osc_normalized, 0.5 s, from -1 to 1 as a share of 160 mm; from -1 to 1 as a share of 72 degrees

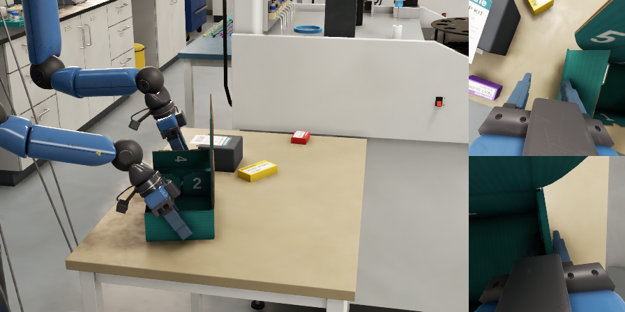R 544 -115 26, 59 -1 -81, 26 -94 20, 24. L 453 187 96, 35 8 -93, 26 -97 2, 59. Base. Camera 949 -1414 746, -20 91 -37, 98 21 -1

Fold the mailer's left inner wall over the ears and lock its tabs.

[0.000, 0.000, 0.000, 0.000, 0.000, 0.000, 0.49, 0.063, -0.254, 0.052, 0.016, -0.016, 0.003, -0.41, 0.000, 0.000, 0.000]
